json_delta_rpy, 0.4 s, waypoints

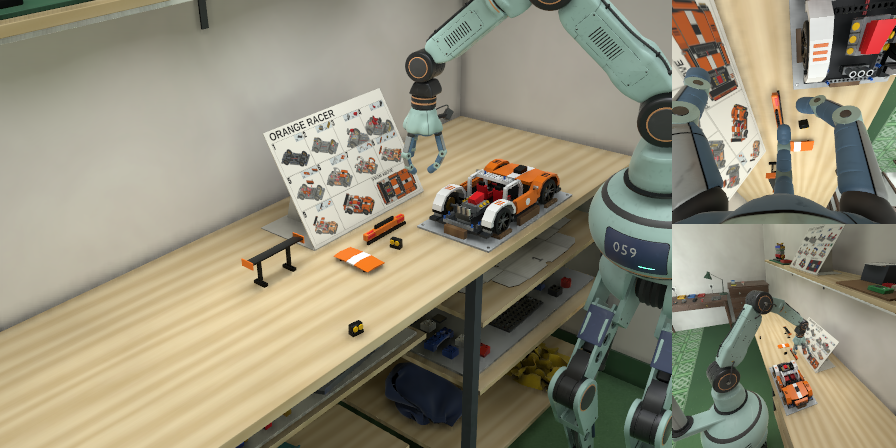R 179 -500 147, 6 -1 -100, 60 80 3, 77, tips 0 -90 142, 21 12 146, -22 13 146. Base. Camera 1649 601 928, -65 -61 -45, -67 74 -5

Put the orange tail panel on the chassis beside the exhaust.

{"arm": {"position": {"x": 36.9, "y": -11.9, "z": -11.0}, "rotation": {"roll": -0.6, "pitch": 1.6, "yaw": 13.7}, "grip": 0.38, "thumb": {"thumb_x": 0.0, "thumb_y": 40.4, "thumb_z": 4.6}, "index": {"index_x": 2.1, "index_y": 1.4, "index_z": 0.7}, "middle": {"middle_x": -2.0, "middle_y": 0.9, "middle_z": 0.7}}, "base": {"forward": 0.1, "left": -0.1, "turn_left": 0.0}}
